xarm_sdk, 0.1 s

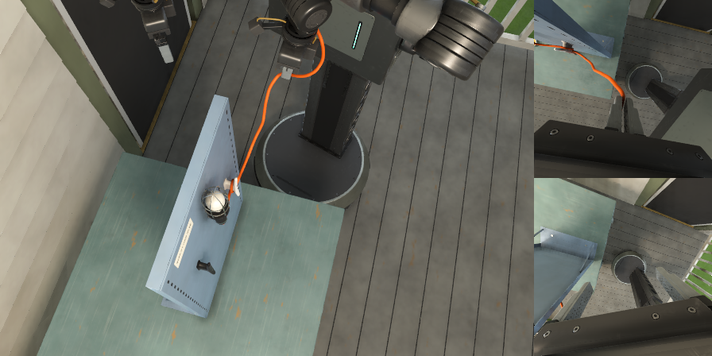R 400 -299 1355, -5 -2 -100, -68 -74 5, 110. L 338 1 1370, 7 -10 -99, -96 -27 -4, 6. Camera 861 269 2233, -31 -19 -93, -53 85 0
right.set_servo_cartesian([400.3, -298.6, 1354.9, 177.2, 1.6, -42.6])
right.set_gripper_position(850)
left.set_servo_cartesian([337.6, 1.1, 1369.9, -177.6, -6.4, -74.3])
left.set_gripper_position(46)

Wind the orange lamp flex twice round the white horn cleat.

right.set_servo_cartesian([399.9, -299.0, 1355.0, 177.3, 1.6, -42.6])
left.set_servo_cartesian([392.6, -16.4, 1417.5, -171.4, -7.6, -76.0])
left.set_gripper_position(0)
